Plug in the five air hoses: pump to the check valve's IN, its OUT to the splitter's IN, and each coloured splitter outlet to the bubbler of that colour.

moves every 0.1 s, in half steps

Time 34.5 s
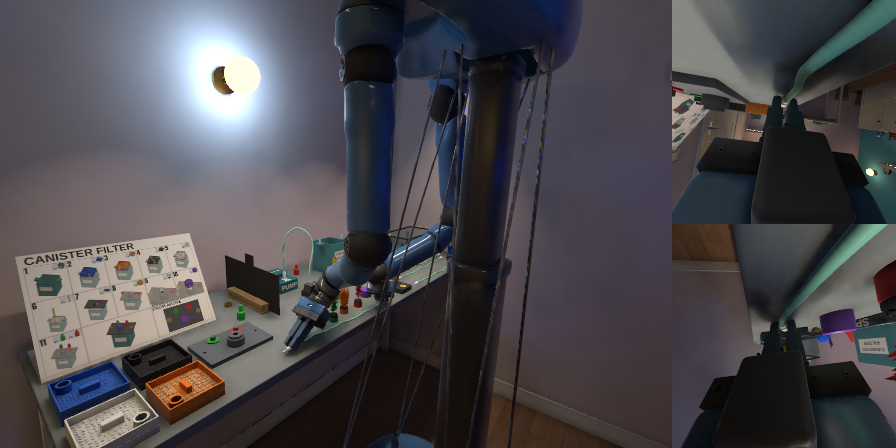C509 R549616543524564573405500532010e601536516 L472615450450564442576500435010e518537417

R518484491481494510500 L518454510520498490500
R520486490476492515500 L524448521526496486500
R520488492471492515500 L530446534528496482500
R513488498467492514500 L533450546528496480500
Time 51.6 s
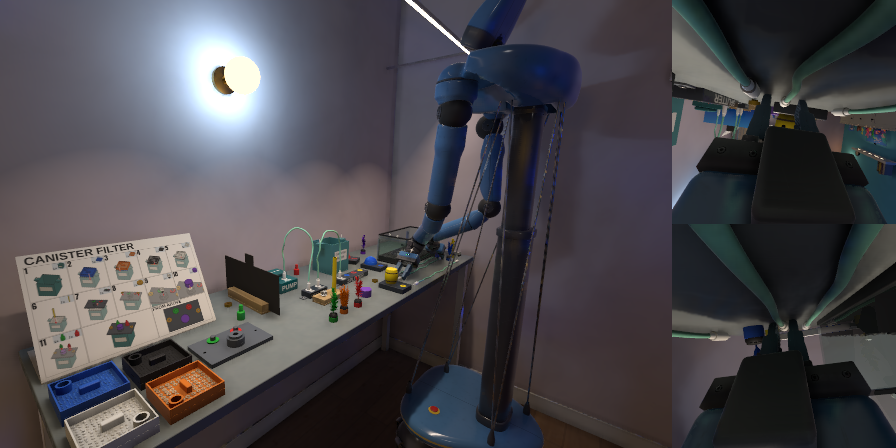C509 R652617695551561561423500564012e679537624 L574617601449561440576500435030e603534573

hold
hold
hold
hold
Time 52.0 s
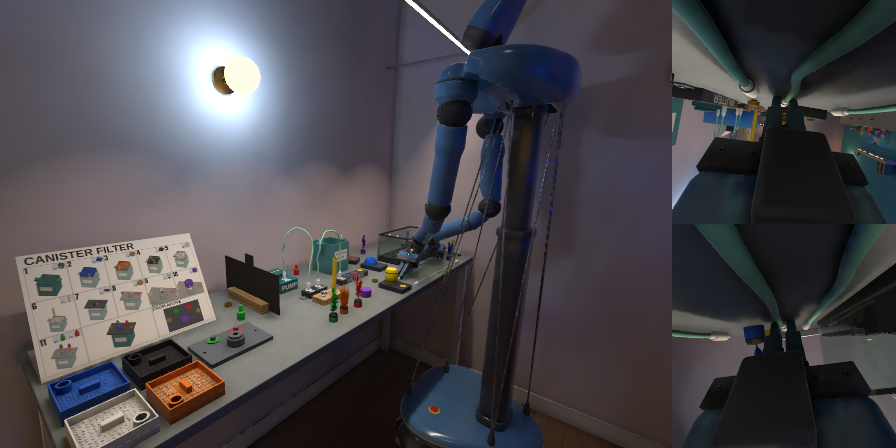C509 R652617695551561561423500564010e680537624 L574617601449561440576500435010e603534573

hold
hold
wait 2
R497494497499498504500 L496494501504500495500
R493482491495496507500 L494486500507500492500
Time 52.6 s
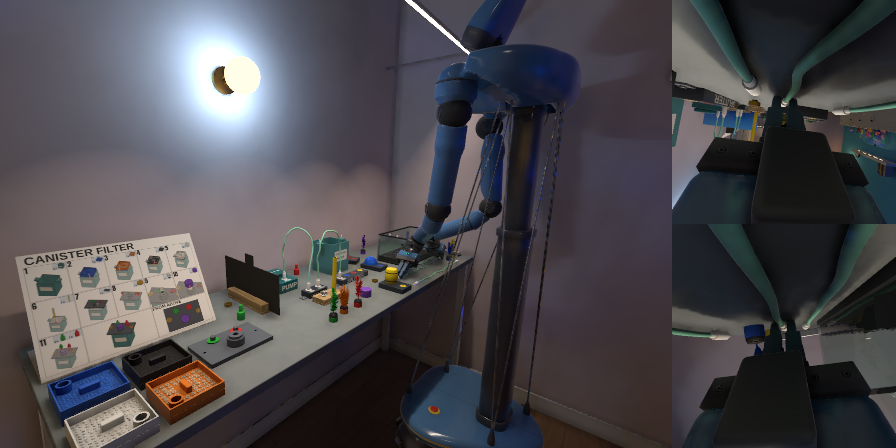C509 R652616694549563560423499563010e680537624 L573616602450564441576500435010e602534571

R482466479494492511500 L489480496512498489500
R470452464492488516500 L480476495515496486500
R460442450488484521500 L471472492519494483500
R450436442484480526500 L467472492521492482500
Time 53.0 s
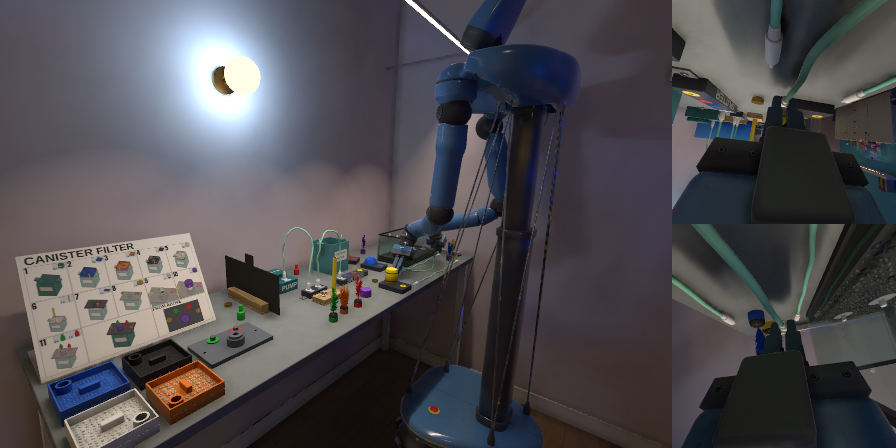C509 R644605685533573559417493555010e691535620 L568611600461576448579499438010e601537559

R445436438482480527500 L462474493524490481500
R442438437482482526500 L459476496526490482500
R439440438481486525500 L457476495525490483500
R435442437476488525500 L457478495525488483500
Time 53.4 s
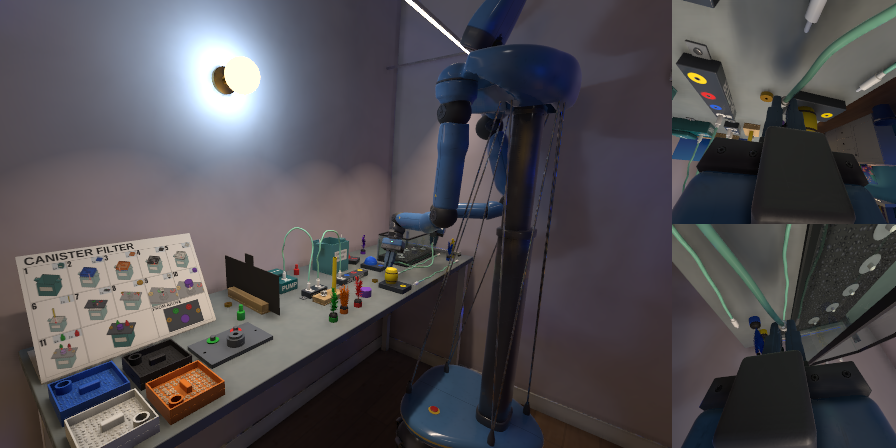C509 R632591671510586551413483546010e702532620 L559605599477590462583498445010e601537549

R433444438474490525500 L455478495527486484500
R430446439475492523500 L455478495529486485500
R429452443473496522500 L455480497531486485500
R428456447471500522500 L456480499531486485500
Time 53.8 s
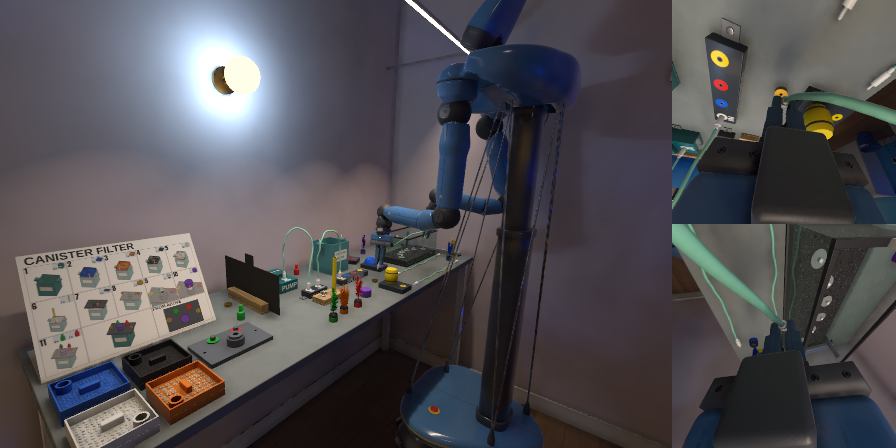C509 R617580658492594533414476546010e700533623 L549601598491598482589499454010e603537546

R428462451472504520500 L458480500530484487500
R426468457474508518500 L458482500529484489500
R426474463474514518500 L460484501529484489500
R426478470472518518500 L461484501531482492500
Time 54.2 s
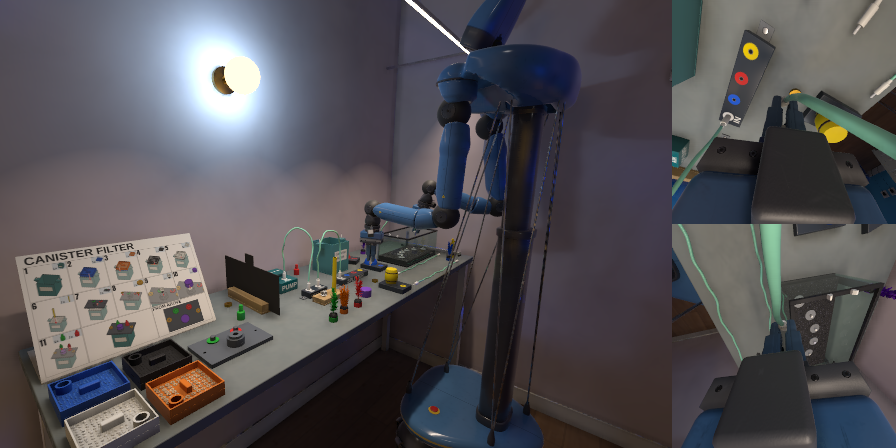C509 R600573649480597515422475557010e690536626 L540597598501600505594500465010e603537546

R428486477473520516500 L465484503530482494500
R429492484476524515500 L469486504527484495500
R431498490478526515500 L471490505525484496500
R434502496479528516500 L475492504523484495500
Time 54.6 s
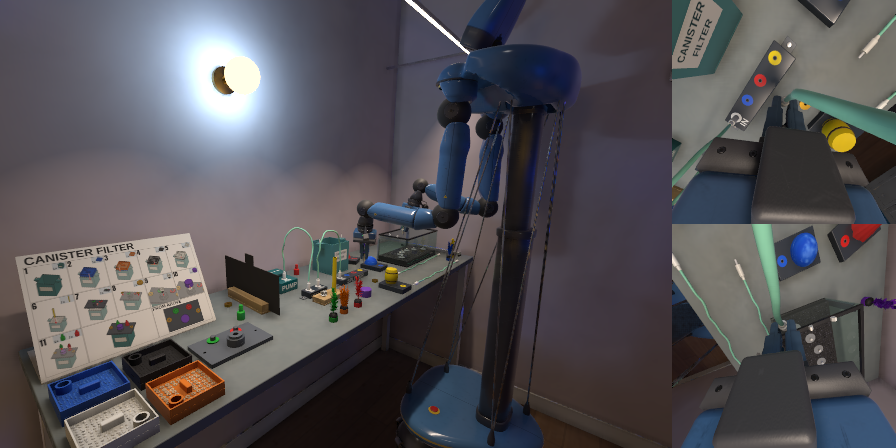C509 R585572646470595502437479575010e678537628 L533594599503597526598502478010e602537547

R436506501482528515500 L479494505522484497500
R439510506483528513500 L481494506520484498500
R437516511483530513500 L483496507518484498500
R435518515485532514500 L483498507517484500500
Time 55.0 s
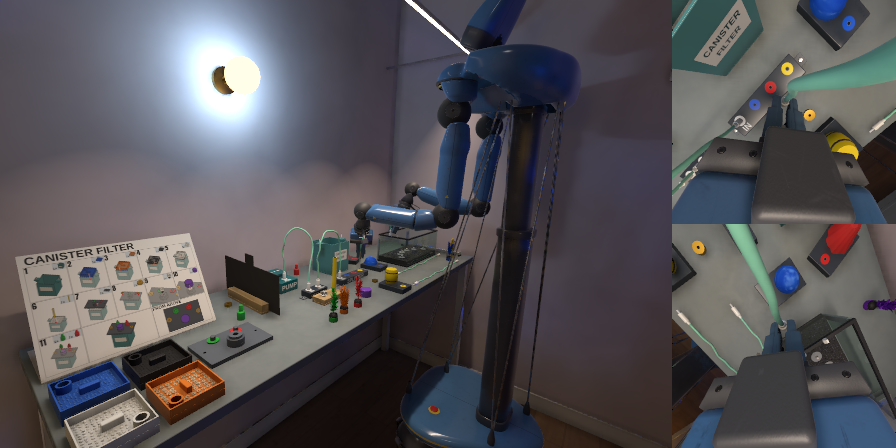C509 R570575648461592497458485589010e670537630 L529593601501592540600503491010e602537547

R436522520486532514500 L485500507517484500500
R435526522486532514500 L487500508517484500500
R432528525486532514500 L487502506515484499500
R431532528488530515500 L489506507515484501500
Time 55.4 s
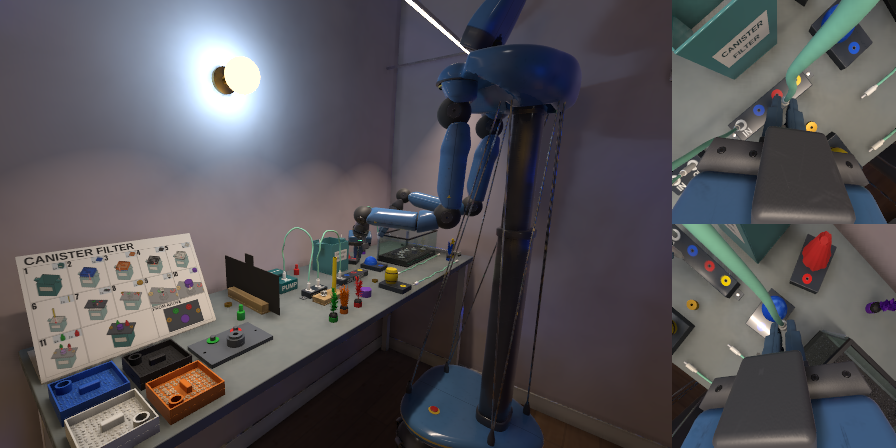C509 R555581653451587498482492598010e662537632 L526594602496586551600503503010e603537546

R425540533490530516500 L491510507515484501500
R421546538490532516500 L491512507513484498500
R422552540493528514500 L491516507511484498500
R427556540495524513500 L493520508511486500500
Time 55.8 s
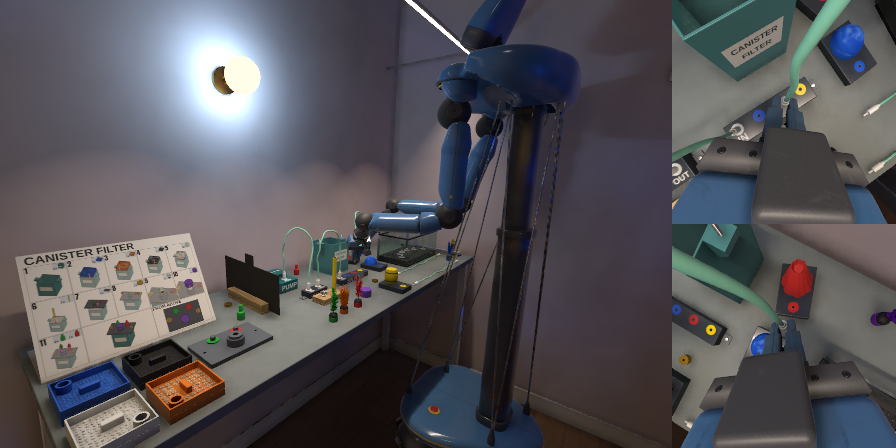C509 R538592661442581504505498600010e650535635 L524597604490581558599501516010e605537546

R440552532497518509500 L496522505509488499500
R458546521497510508500 L497522503504492499500
R474538512501506504500 L497520501502494501500
R487530506 L500516500502496501500
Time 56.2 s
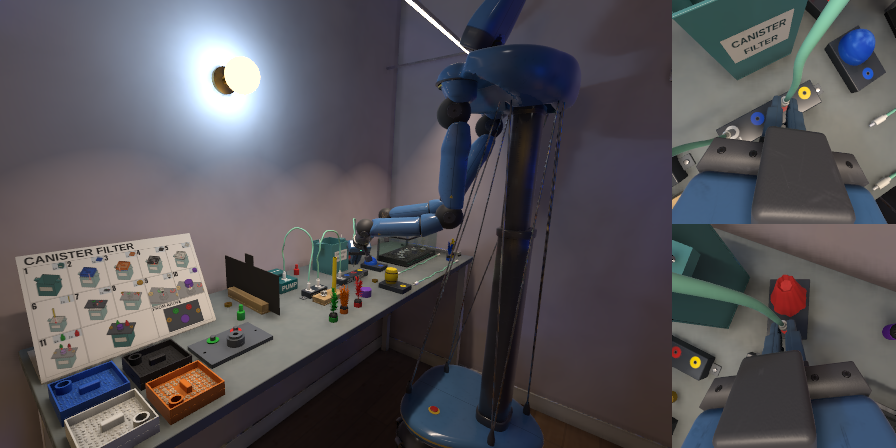C509 R529601665439579508513500599010e639531639 L523602605486579560598500522010e605537546

R497518503 L502510501
R499508502
R500504500 L500500500
R501502498500500500500
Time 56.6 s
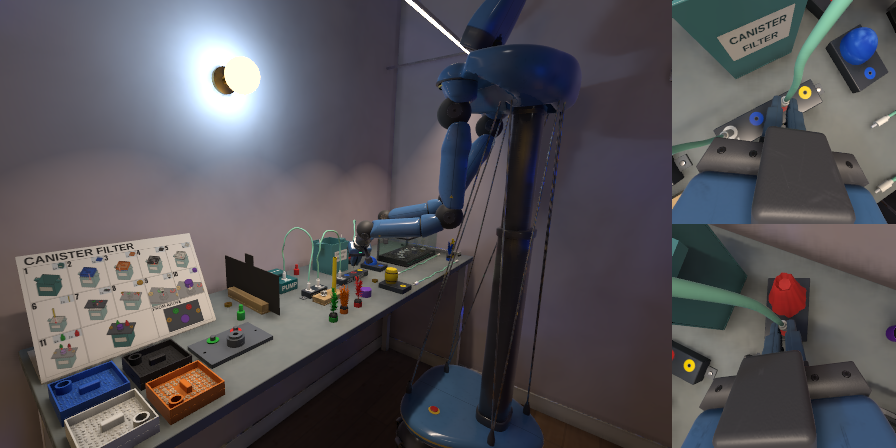C509 R529603666439579508513500599010e637530639 L523603605486578561598500522010e605537546

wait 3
R502500501
L500502500
R500508500 L501508498
R501516498 L501516498
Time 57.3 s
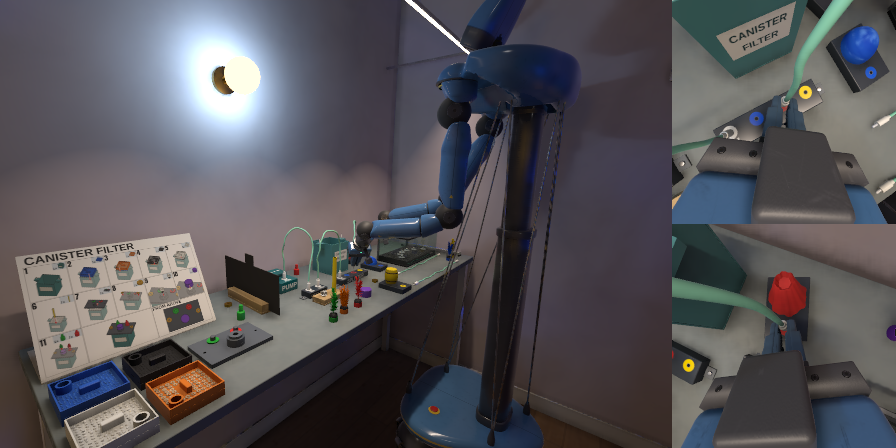C509 R529604666439579508513500599010e636530639 L523604605486578561598500522010e605537546

R501518498 L500518500
R500518500 L500518500
R500514500 L501514498
R500510500 L501512498
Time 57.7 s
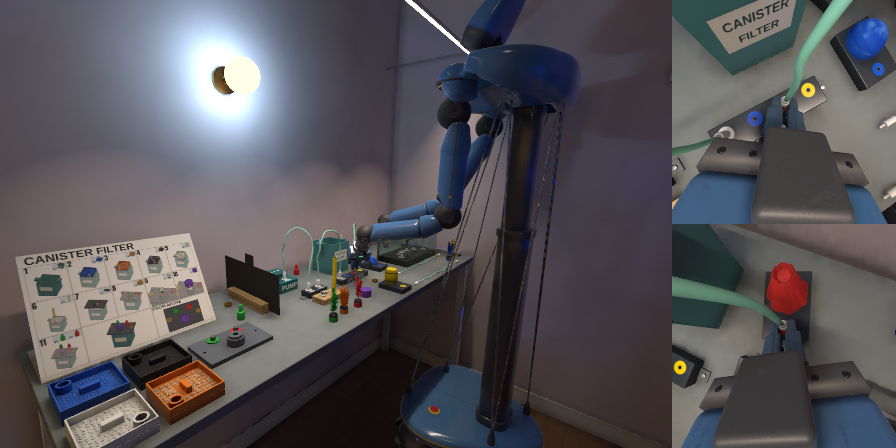C509 R529608665439579508513500599010e635529640 L523608604486578561598500522010e604537546

R500510500 L502510501
R503512499 L502512501498502499500
R504518499499500497500 L502516501496502499500
R504522499498500493500 L502522501494500498500
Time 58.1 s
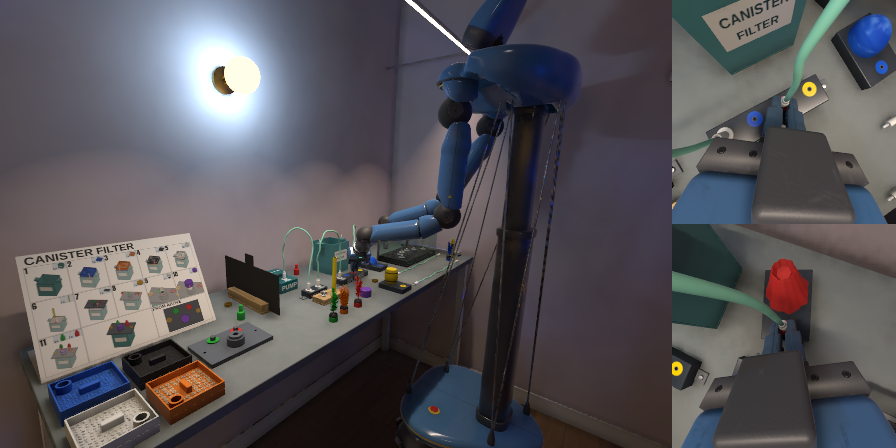C509 R529610665438578508513500599010e633528640 L523609605486578561598501521010e603537547

hold
R504518499
L503516499
hold
R504518499 L503518499
R504524499 L504524499
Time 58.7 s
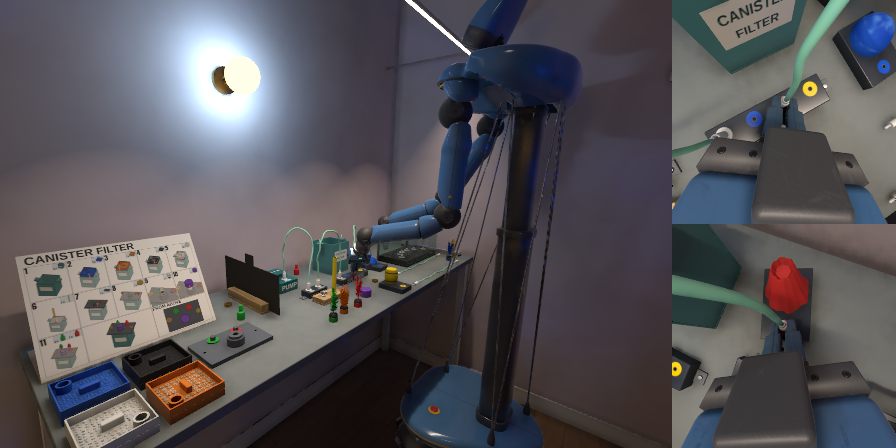C509 R529610665438578508513500599010e632528641 L523610605486578560598501522010e603537547

R507530498498500493500 L504530499493500495500
R507536498499500491500 L504536499491500495500
R507542498498500489500 L506540500489502494500
R507544498 L506544500
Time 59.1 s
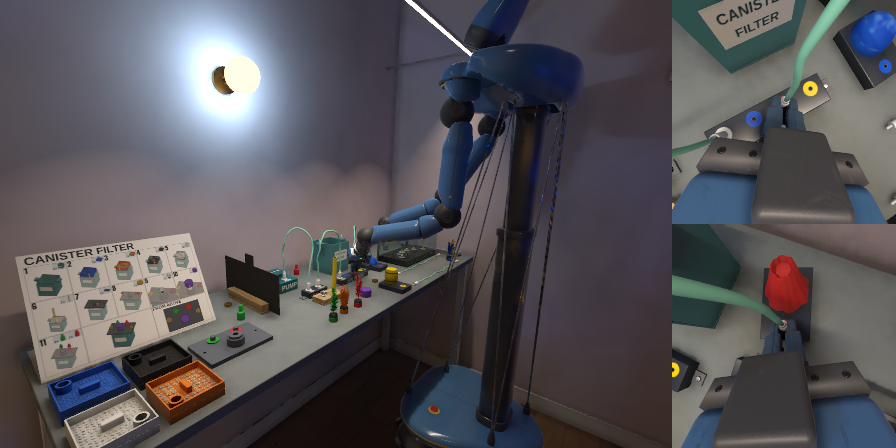C509 R529611665438578509513500599010e630526641 L523610605485578560598502522010e602537547

R507542498 L506546500
R508538496498500489500
L506538500
hold
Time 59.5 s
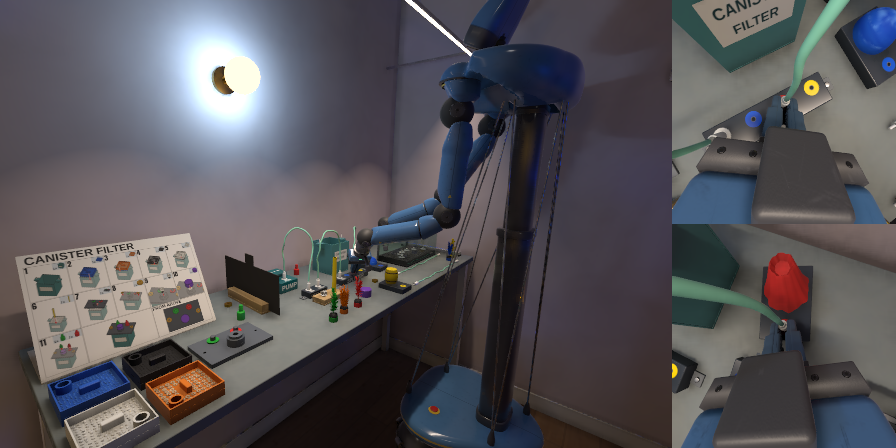C509 R529612665438578509514500599010e630526641 L523611605485579560598502522010e602537547

hold
R505528498499498491500 L504526499494500494500
R504516499498498495500 L503516499498500495500
R503508499499500497500 L502508501499500496500
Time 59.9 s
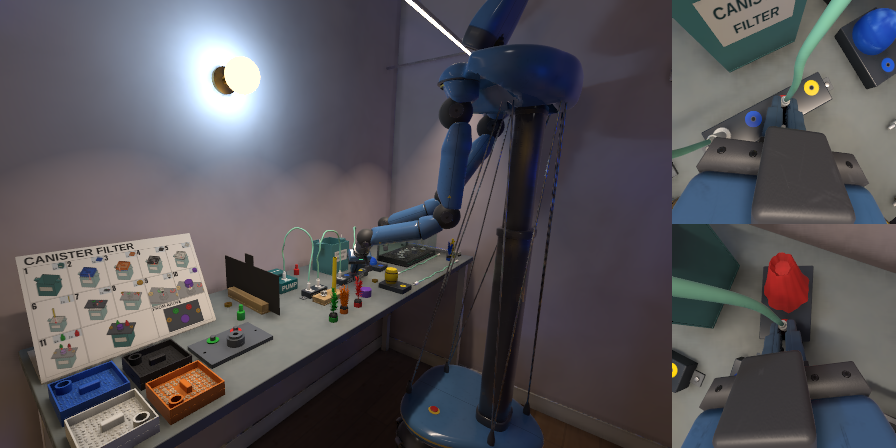C509 R529612665438578508513500599010e632528641 L523611605486578561598501522010e603538547

R502502501500500500514 L500502500499500497514
R500500500 L500500500500500500500
hold
hold
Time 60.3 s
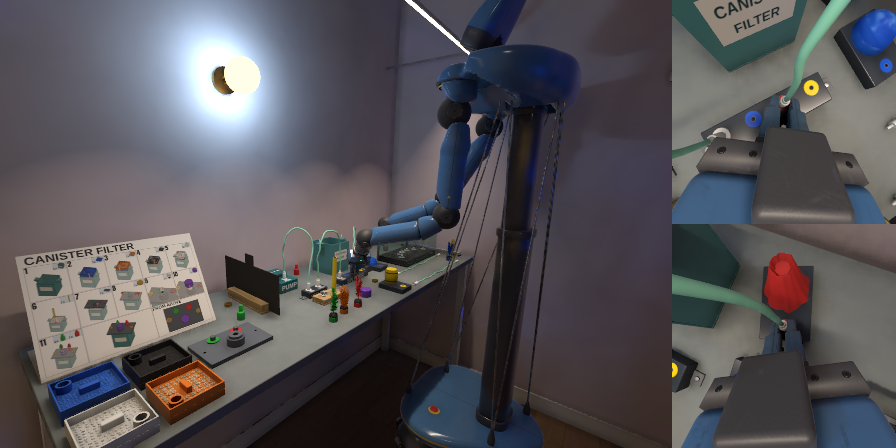C509 R529612665438578508513500599015e633528641 L523611604487578561598500522023e603538547

hold
hold
hold
hold
R511494498 L503494491
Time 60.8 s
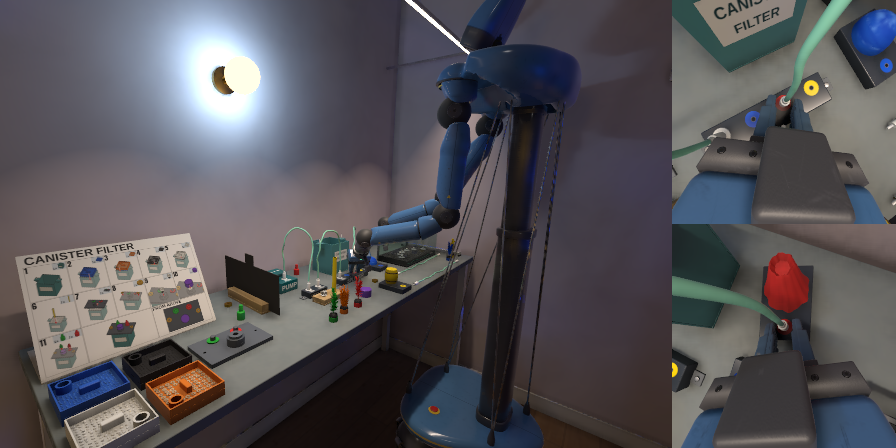C509 R529611665438578508513500599024e633528641 L523611604487578561598500522024e603537547

R523486495501500498500 L507488479498502499500
R538472490502498494500 L516480467493504502500
R544456484506496489500 L523474459489506502500
R546442478510492482500 L531470460480510503500
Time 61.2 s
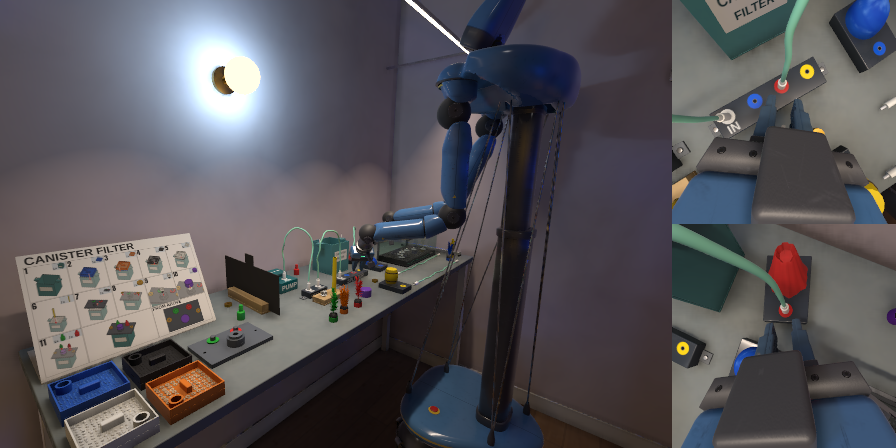C509 R537604663443582509511496599024e643532637 L527606597488582556598502518024e608537545

R542434477512490477519 L539470469473516503519
R538436482514488473500 L541476481471518505500
R534442487514486471500 L536480489470518506500
R532446492514482473500 L536484496470518506500
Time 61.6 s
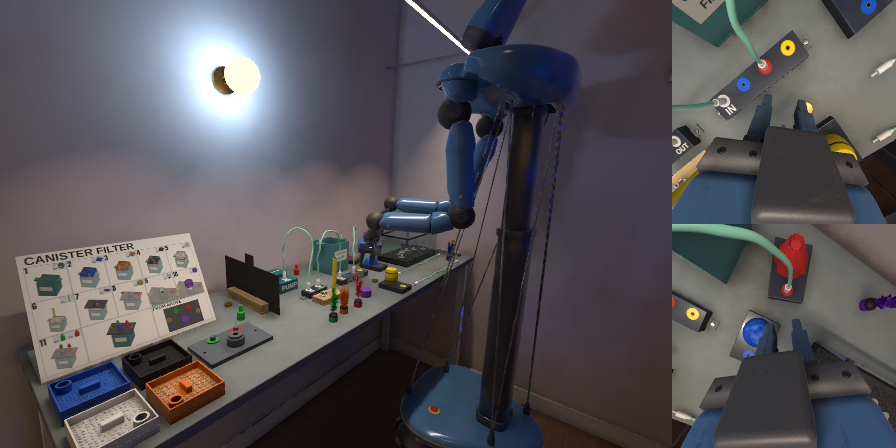C509 R546590659459590514499485599031e648534634 L536600593490592538600509503041e615536542

R533450497516482474500 L536486500469518508500
R539456499516480474500 L535488504471518509500
R544458503516480474500 L534488506471518509500
R550462507517478476500 L533490508471520509500
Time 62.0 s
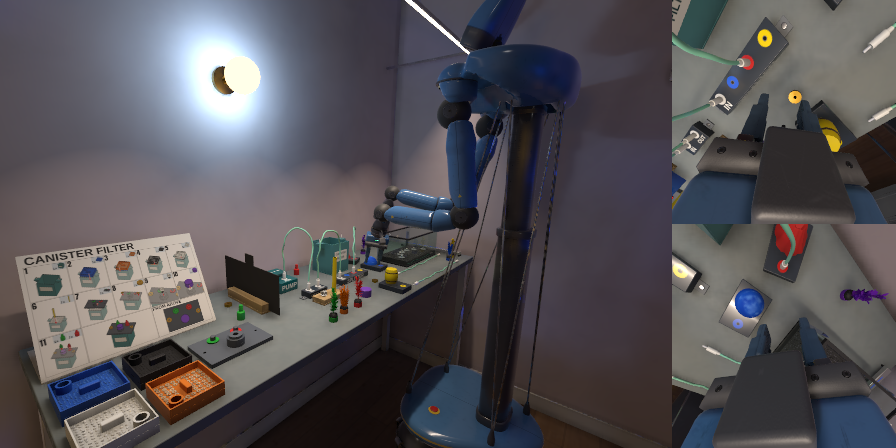C509 R555580659474595520481475595043e648534633 L543598594487598517598515487043e616536538

R554468510517478476500 L535492510471520509500
R560472515517478476500 L533494514473520510500
R565472519514476477500 L533496516473520512500
R571476521514474477500 L533496516473520512500
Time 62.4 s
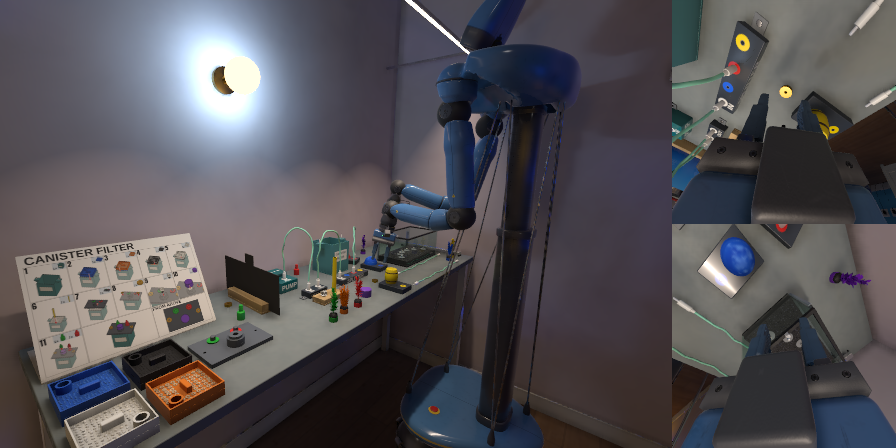C509 R569573663486595527459469586043e653535632 L551596597480598498593518468043e612536535

R577480523514474477500 L534498518475518510500
R582482525514476477500 L533500520475518510500
R586482528514476477500 L533502520473520512500
R588484527512476477500 L534504523473522512500
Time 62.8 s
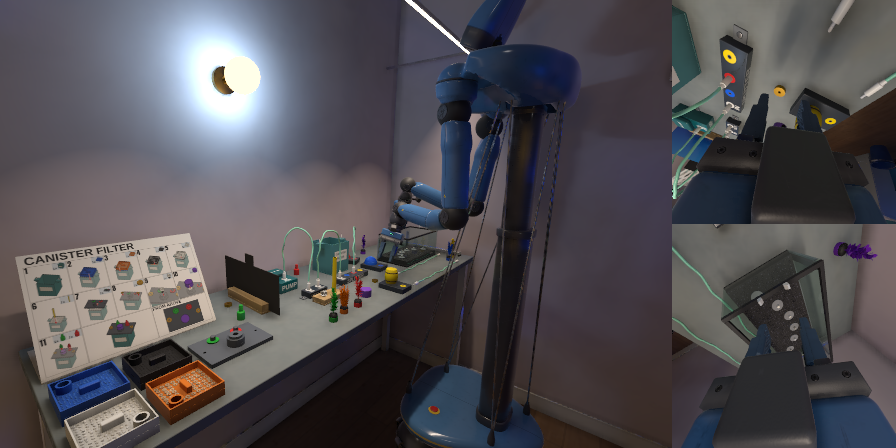C509 R587569668495593536439469573043e663537631 L558596601470594483585518451043e607537537

R590488528512476477500 L533506527473520510500
R590490528511476476500 L532508528473520510500
R591490526511478474500 L534510529473520510500
R589492523511480474500 L534514529473520510500
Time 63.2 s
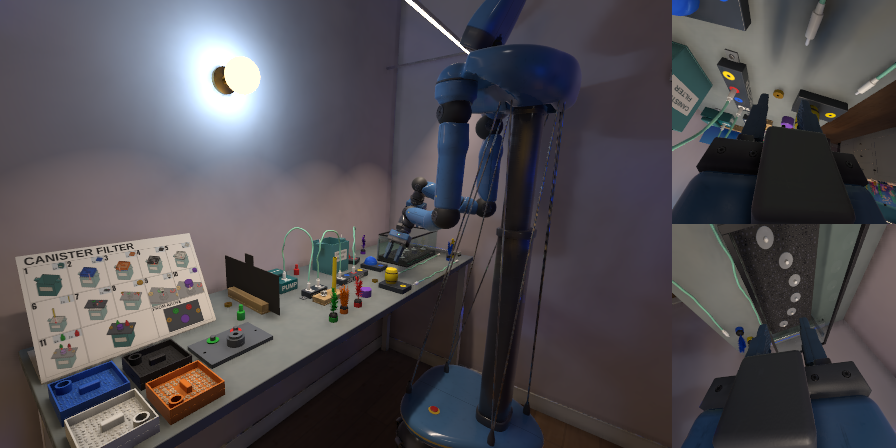C509 R607567674505590543422477558043e676537628 L565599607459586469575513435043e602537546

R588494521510482472500 L534516531473520512500
R583494517511484470500 L535520534474520512500
R576496514511484470500 L534524535475518510500
R561500509507488473500 L528528529478514509500
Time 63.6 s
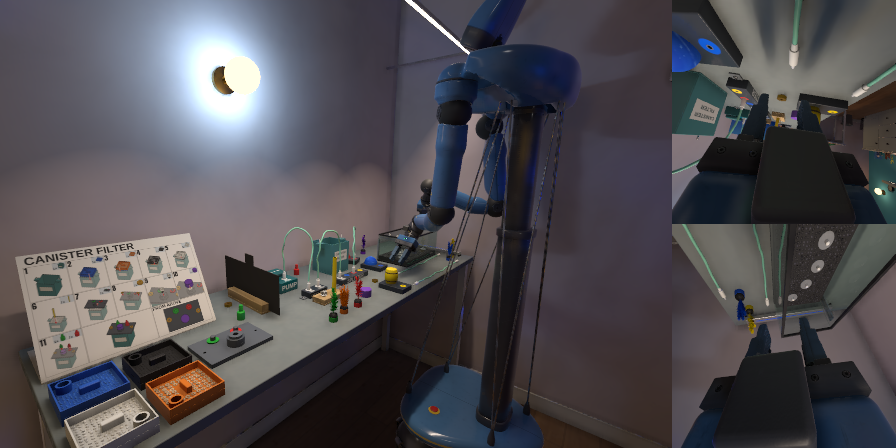C509 R625566678518584551412491546043e687536624 L573603615446574460564505423043e602537560

R545504503505494479500 L523528525481512506500
R529510502505496485500 L515526518488510504500
R517512500504498489500 L509522510493506502500
R507510498 L505516504
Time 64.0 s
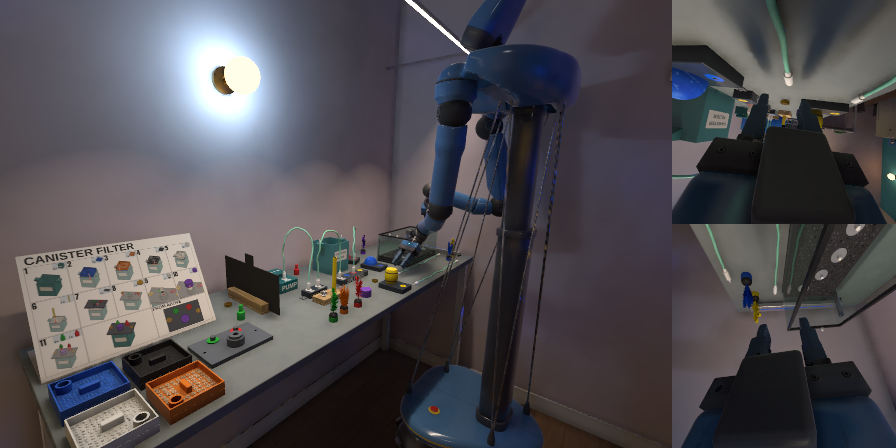C509 R631568678526580554410500543043e691535623 L576609618441568457559500419043e604534571

R503506499 L502510501500500500500
L502504501500500500500
hold
L500500500
hold
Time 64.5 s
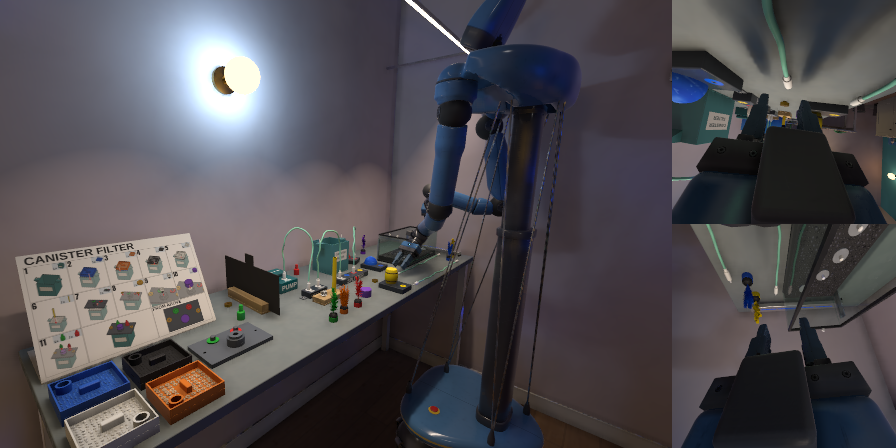C509 R631568678526580554410500544043e691535623 L576610618441568457559500419043e604534572

hold
L500500500
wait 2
R500500500 L500508500
L500516500
